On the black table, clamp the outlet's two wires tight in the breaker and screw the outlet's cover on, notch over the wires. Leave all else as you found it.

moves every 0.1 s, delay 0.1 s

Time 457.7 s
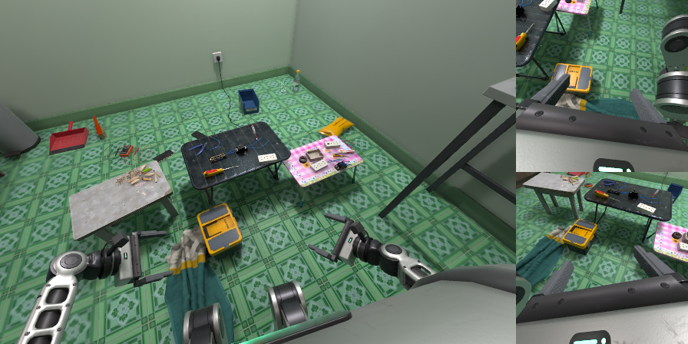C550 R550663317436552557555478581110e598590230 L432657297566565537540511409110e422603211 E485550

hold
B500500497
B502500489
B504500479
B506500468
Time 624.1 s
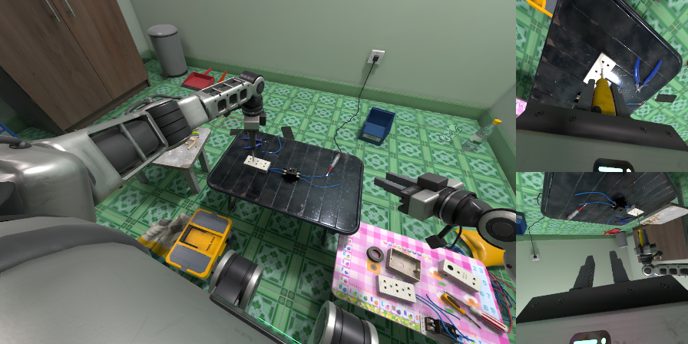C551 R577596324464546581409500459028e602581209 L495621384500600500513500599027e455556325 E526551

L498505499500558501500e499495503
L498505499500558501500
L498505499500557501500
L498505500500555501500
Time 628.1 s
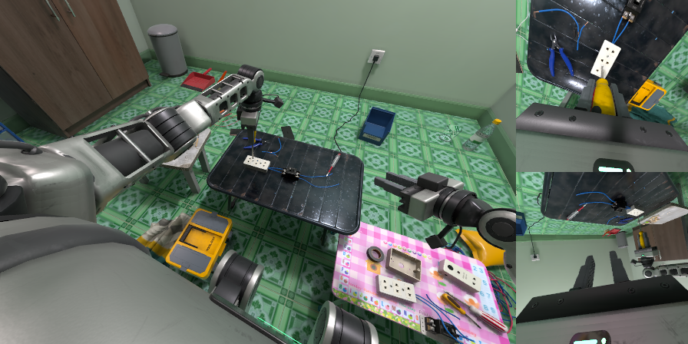C551 R577596324464546581409500459028e602581209 L494617384500600500486500401027e456561322 E526551

hold
hold
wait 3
L499503500500499500500
L499506500500498500500
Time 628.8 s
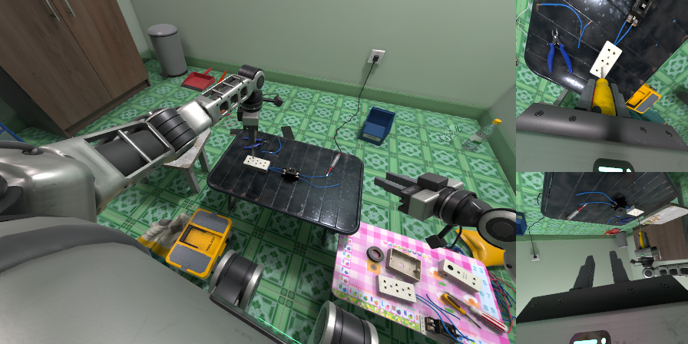C551 R577596324464546581409500459028e602581209 L494617384500600500495500400027e456561322 E526551

L500507500
L500505500
L500503500
L500502500
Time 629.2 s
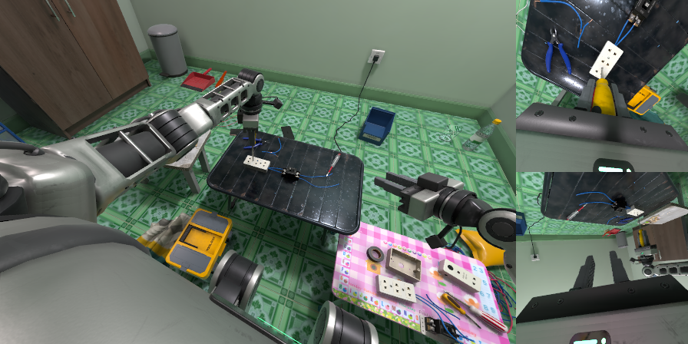C551 R577596324464546581409500459028e602581209 L494619384500600500497500400027e457561322 E526551

L500501500
hold
L500501500
hold
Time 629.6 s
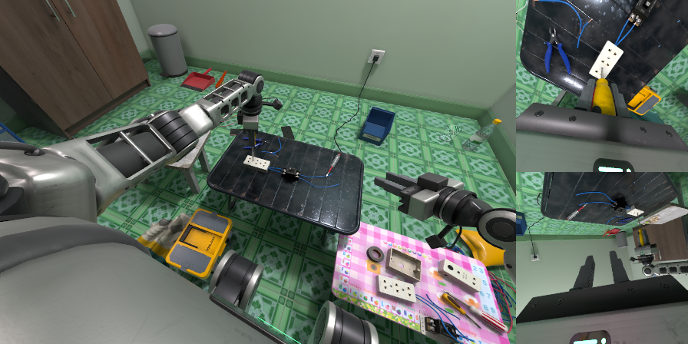C551 R577596324464546581409500459028e602581209 L494620384500600500497500400027e457562322 E526551

L500501499
hold
L499500500
hold
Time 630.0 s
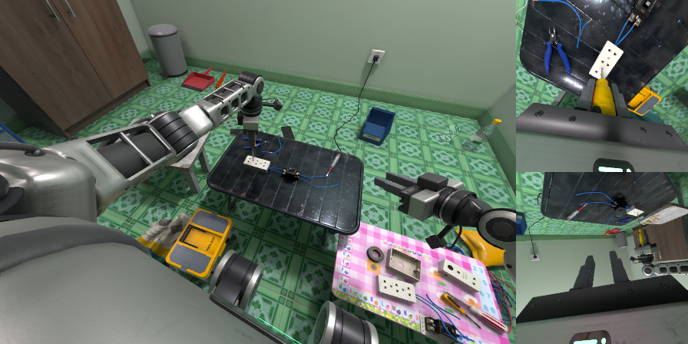C551 R577596324464546581409500459028e602581209 L494621384500600501497501400027e457562322 E526551

hold
hold
L500502499500514500500
L500504499500531500500
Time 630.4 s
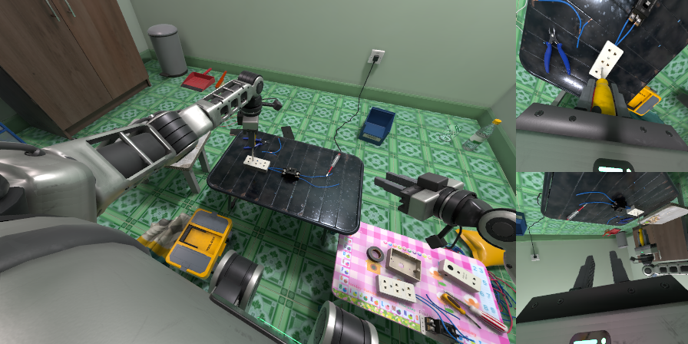C551 R577596324464546581409500459028e602581209 L494621384500600500494500400027e457562322 E526551

L500505499500544500500
L500505499500553501500
L500505499500557501500
L499505499499557500500e495495502
